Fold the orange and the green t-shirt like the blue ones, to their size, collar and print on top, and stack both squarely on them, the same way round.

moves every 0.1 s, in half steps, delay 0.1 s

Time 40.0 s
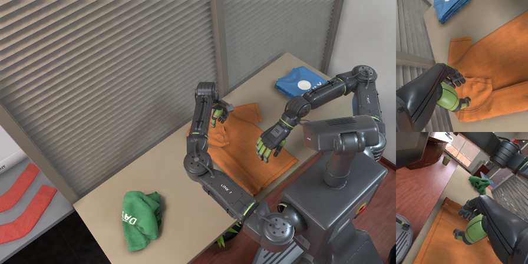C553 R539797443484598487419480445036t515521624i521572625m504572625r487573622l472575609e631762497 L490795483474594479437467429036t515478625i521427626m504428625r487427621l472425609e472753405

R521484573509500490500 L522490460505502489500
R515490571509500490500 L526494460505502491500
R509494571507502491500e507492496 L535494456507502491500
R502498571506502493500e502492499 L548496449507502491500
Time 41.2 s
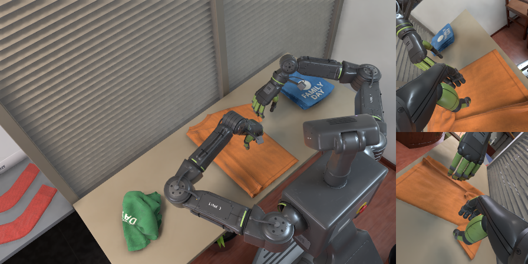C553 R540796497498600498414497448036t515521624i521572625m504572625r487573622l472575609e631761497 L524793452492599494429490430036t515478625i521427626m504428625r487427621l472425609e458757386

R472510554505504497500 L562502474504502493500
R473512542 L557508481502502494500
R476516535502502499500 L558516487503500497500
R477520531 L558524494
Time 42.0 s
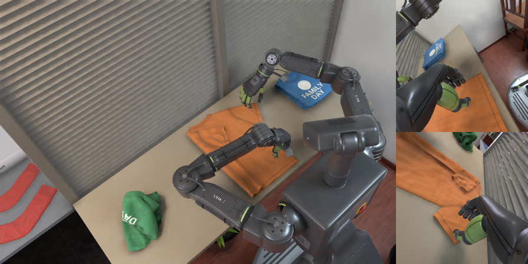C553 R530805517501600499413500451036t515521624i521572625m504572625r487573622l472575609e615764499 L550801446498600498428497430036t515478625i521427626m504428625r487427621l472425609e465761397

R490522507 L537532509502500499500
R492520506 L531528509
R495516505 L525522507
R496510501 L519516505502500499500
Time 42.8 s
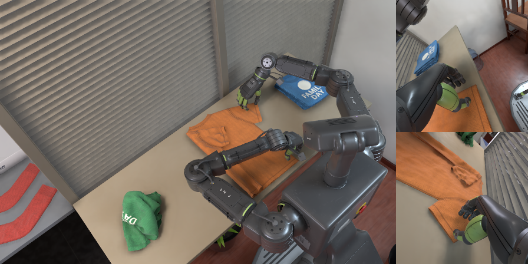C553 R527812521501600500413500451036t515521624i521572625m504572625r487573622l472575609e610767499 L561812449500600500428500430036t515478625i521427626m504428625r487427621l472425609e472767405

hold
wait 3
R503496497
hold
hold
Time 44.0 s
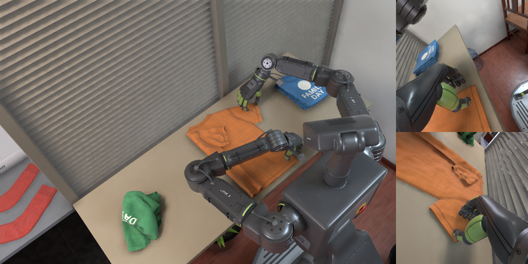C553 R527814521501600500413500451036t515521624i521572625m504572625r487573622l472575609e610767499 L561813450500600500428500430036t515478625i521427626m504428625r487427621l472425609e472768405

R501512498 L501514496
R499510498 L499512496
hold
hold
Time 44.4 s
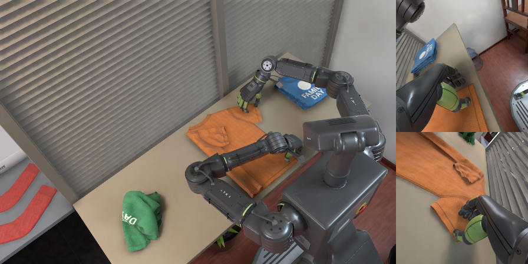C553 R527816521501600500413500452035t515521624i521572625m504572625r487573622l472575609e610769498 L562816449500600500428500430036t515478625i521427626m504428625r487427621l472425609e472770405

hold
R501502498m500501500 L500500500
L500502500
R501504498i500501500 L501504498
Rm500501501 L499506498
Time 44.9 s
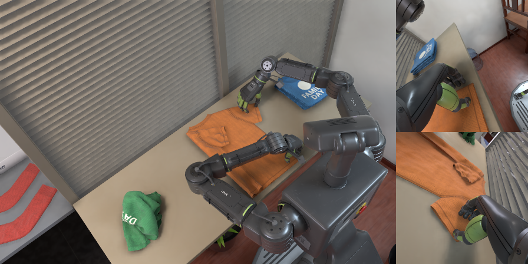C553 R527816521500600500413500452036t515521624i521572625m504572625r487573622l472575609e610769498 L562817450500600500428500430036t515478625i521427626m504428625r487427621l472425609e472771405

L499506498
Rt500500501i500501501 L499506498
Rm500502501 L499506498t501501500
R501506498
Rt500504499i500498500m500499500r500493500l500493500 Lt501497500i500502500m500501500r500506500l500506500
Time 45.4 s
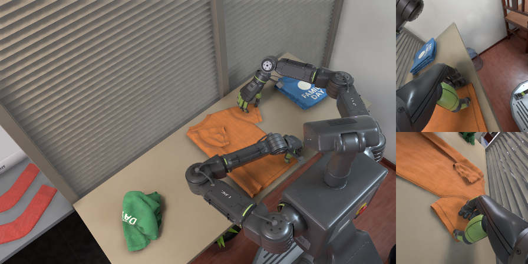C553 R527816521500600500413500452035t515521625i521572625m504572625r487573622l472575609e610769498 L562818450500600500428500430036t514478624i521427626m504428625r487427621l472425609e472772405

Rt501509498i500495499m500497499 Lt501492499i500505499m500502499
Rt501514497i500493498m500496499 Lt501497500i500502500m500501500r500505500
R501504498t501517496i499491498m500495499r500498500 L501504498t501489498i500505499m500503499r500503500l501502500
R502504499t501512497r500498500l501499500 Lt500497500i500501500m500500501
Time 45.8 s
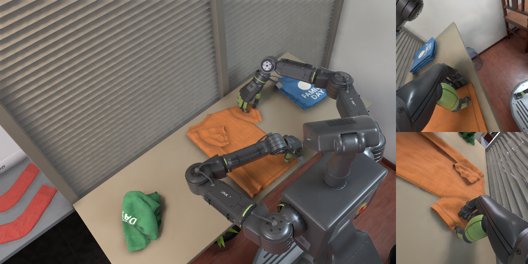C553 R527816521500600500413500451022t516532623i521568625m504569624r487566621l472568609e610769498 L561818449500600500428500430032t515477624i521430625m504429625r487433621l472431609e473771405

Rt500505499m500497500r500498500l501498500 Lt501491498i500504499m500502499l500502500
R504504499t500499501m500498500r500497500l500497500 Lt501486496i500507498m500504499r500501500l500502500
Rt499495502i500499501r500497500l500497500 Lt500502500i500498500m500499500r500498500l500499500
Rt499494502i501500501m500499501l500497500 Lt500501501i500499501m500500501r500501500l500501500
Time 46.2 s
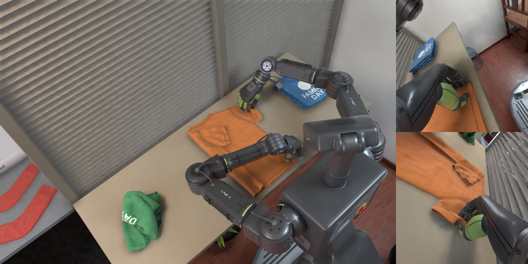C553 R527817521500600500413500451011t516539621i520563624m504566624r487563622l472565609e610769498 L561818450500600500428500430017t515466622i521437624m504432624r487435621l472433609e473772405

R504506499t499494502r500498500 L501502498t501498500i500501500m500501500r500502500
Rr500498500l500498500 L499504496l500502500
Rt500496501 Lt501498500i500502500r500502500l500502500
R504506499i500501501 Lt501495499i500502500m500502500
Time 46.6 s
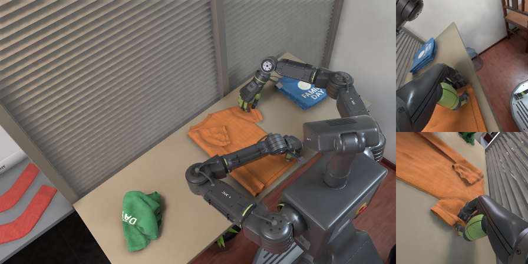C553 R527816521500600500413500452015t515534623i521563625m504565625r487561622l472563609e610769498 L562818450500600500428500430018t515467622i521436624m504432625r487436621l472434609e473772405

Rt500496501r500503500l500502500 L501504498t501495499i500502500m500502500
Rt500499501r500501500l500501500 Lt502488497i499506498m500504499r500501500l500501500
Rt500504500i500499500m500499500r500499500l500499500 Lt502487496i499506498m500504499r500502500
Rt501507499i500497499m500498500 L500504500t501491497i500505499m500504499l500502500
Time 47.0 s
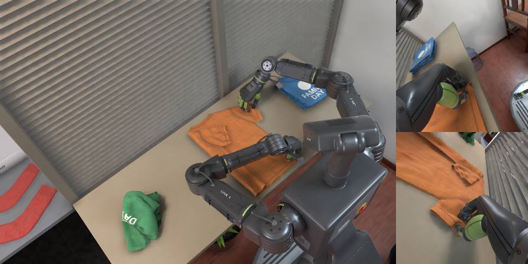C553 R527816521500600500413500452016t515533624i521563625m504565625r487562622l472563609e610769498 L562819449500600500428500430010t515462621i521439624m504435624r487437621l472435609e473772405

R502506499t500505499r500498500l500498500 Lt500497499r500502500l500502500
R502504499t500502500 L499504498t500499500i500502500m500501500r500502500l500502500
Rt500499500i500499500r500499500l500499500 Lt500500501i500501501r500502500l500502500
R502504499t500498500r500499500 Lt500502502i500500501m500500501
R502506499t500497501i500500501l500499500 Lt500504502i500498501r500501500l500502500
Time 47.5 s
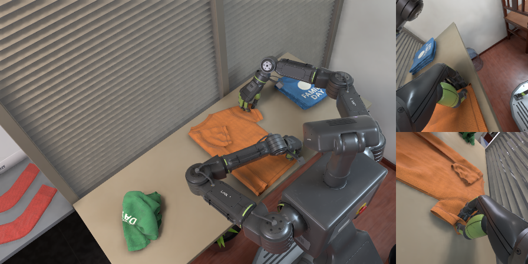C553 R527816521500600500413500451010t516538623i521561625m504563625r487559622l472561609e610769498 L562819450501600501428501430003t516458621i521443624m504438624r488441621l472439609e473772405

Rt500501500i500498500m500499500 Lt500501500i500501500m500502500r500502500
Rt500506498i500497499m500498499 Lt500501501i500501500m500502500l500502500
Rt501512496i500493498m500496499r500499500 Lt500496499i500503499m500503499
Rt501513495i500492497m500496499 Lt501491497i500506498m500503499
Rt502516493i499490497m500495499 Lt502483493i500510496m500506498r500501500
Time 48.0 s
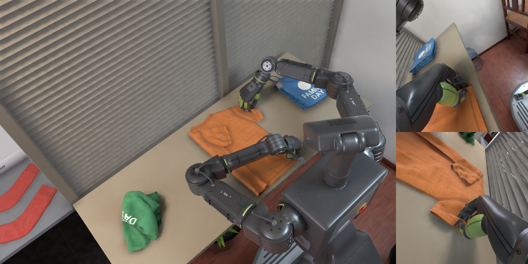C553 R527817521500600500413500451000t516544621i521558624m504560624r487558621l472560609e610770498 L562819450501600501428501430002t516458621i521442624m504440624r488443621l472441609e473772405

Rt502516492i499489496m500495498r500499500l500499500 Li499511496l500501500
Rt502516492i499488496 Lt502482492i499512496m500505499r500501500
Rt503516492m500496499r500499500l500498500 Lt502481491i499513495r500502500l500501500
Rt503516492i500487495r500499500 Li500514495m500505498l500502500
Rt503517492r500499500 L499504498t503480491r500502500
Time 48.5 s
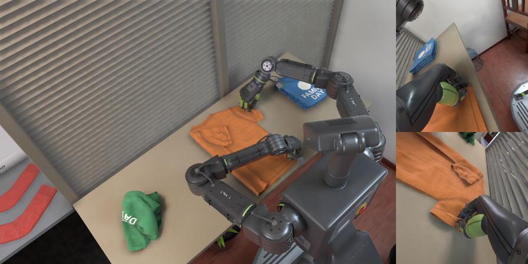C553 R527817521500600500413500451000t515546620i520558624m504557623r488557621l472559609e610770498 L562818450501600501428501430000t516456621i521442624m504443624r488444622l472442609e472772405

Ri500486495m500496499r500499500l500499500
R504506499r500499500 Li498515494m501505498r500501500
Rt502517492r500499500 Lt503480490r500501500l501501500
Rm501496498r500499500l501499500 Lt503480490
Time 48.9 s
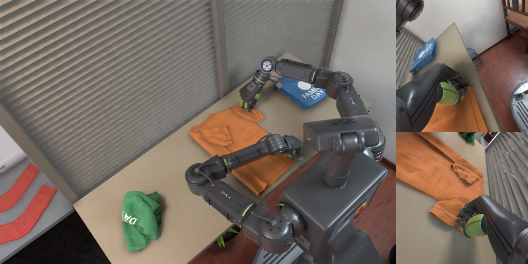C553 R527816521500600500413500452000t516546620i522558624m504556623r488556621l472557609e610769498 L562818450501600501428501430000t516456622i521442625m504444624r488446622l472444609e472772405

Rt502518491i499485495r500499500 L499506498r500501500
Rr500499500l500499500
Rm500495498
Rr500499500l500499500
Ri498485494
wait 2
R502506499
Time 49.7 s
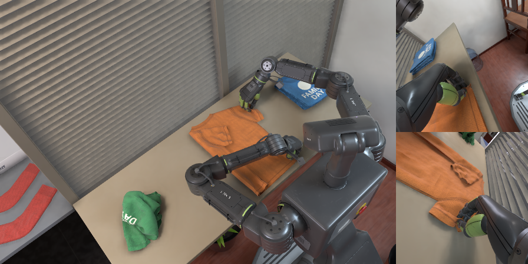C553 R527816521500600500413500452000t516547621i522558625m504556624r488554622l472555609e610770498 L562818449501600501428501430000t515456622i520442625m504444624r487447622l473445609e472772405

R502504499 L498504499
R503500497 L498502499
R501494496502500499500 L499498498
R499486496503500497500 L497494497500500500500
R496478493 L497490495i500516494
R491474487502500499500 L497488495
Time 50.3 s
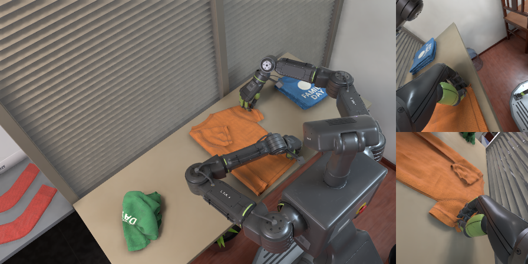C553 R527815521501600501412502452000t516547621i522558625m504556624r488554622l472555609e610769498 L561818450501600500428501430000t515456622i520442625m504444624r487447622l473445609e472772405

R487472486503498497500 L497486495
R485470485503498497500 L495486495
R485472485503500497500 L496488493502500499500m500505498
R482470482504500495500 L496488493503500497500
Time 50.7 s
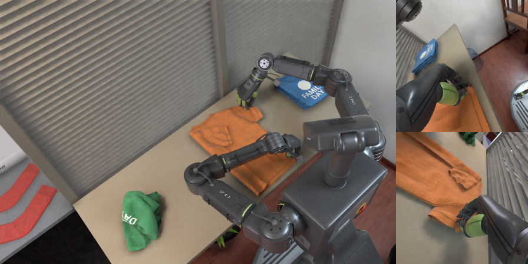C553 R524809518503600503413504451000t516547621i522558625m504556624r488554622l472555609e608766499 L560815449501600500428501430000t515456622i521442625m505444624r487447622l473445609e472770404

R477468479506500493500 L496488493503500497500i499516494l500501500
R474470474506500493500 L494488492503500497500t503479490
R474472474505500495500 L494490492503500497500m500506498r500501500
R472474473505500495500e470476496 L494492492504500495500
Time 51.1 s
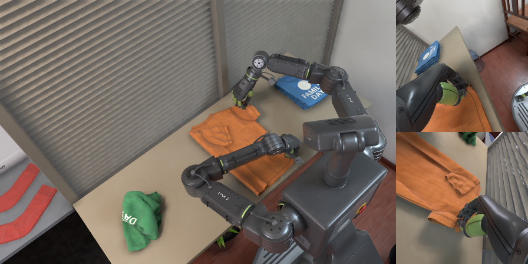C553 R519803514508599506413510451000t516547621i522558625m504556624r488554622l472555609e604762498 L560813448503600503428504430000t515456622i520442625m504444624r487447622l473446609e470770402

R470478473506500493500 L492492491504500495500i499517494
R469484470507500491500 L492492491506500493500t503478489r500501500l500501500
R469488470507500491500 L493494490506500493500i500517493
R467486470509500492500 L491494489506500493500t504477489m501506498r500501500
